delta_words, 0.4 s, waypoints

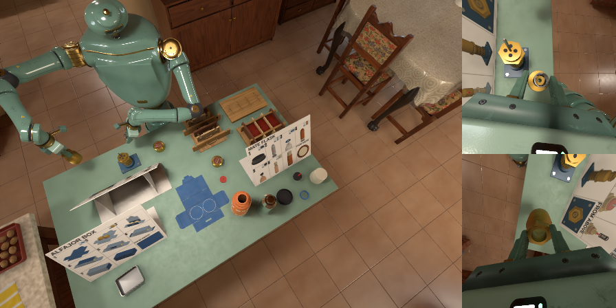R -795 1019 440, 0 100 1, 86 1 -51, 42. L -568 1137 585, -54 82 -18, -31 0 95, 41. Base. Camera 1303, 2 92 40, 100 -2 0

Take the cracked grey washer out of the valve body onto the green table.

R up 1 close 10 L right 7 down 97 away 23 cw 1 close 5 B500500500
